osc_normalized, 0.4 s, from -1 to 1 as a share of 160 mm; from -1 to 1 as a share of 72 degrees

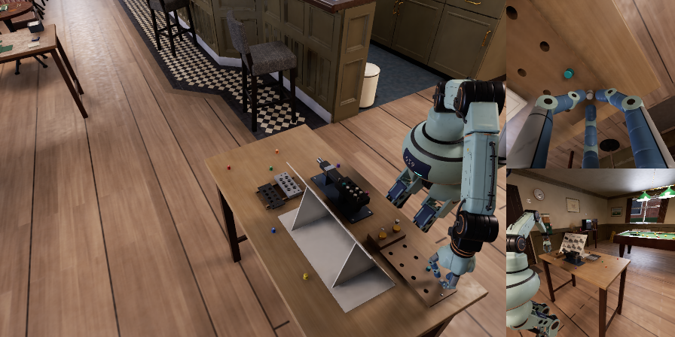R 389 463 42, 1 0 -100, -38 93 0, 19, tips 0 -17 147, 15 9 147, -15 9 147. Base. Camera 1058 739 1003, -24 -70 -67, -92 39 -8

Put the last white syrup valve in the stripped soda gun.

[0.000, 0.000, -0.059, 0.000, 0.000, 0.000, 0.74, 0.000, 0.000, 0.000, 0.000, 0.000, 0.000, 0.000, 0.000, 0.000, 0.000, 0.000, 0.000]
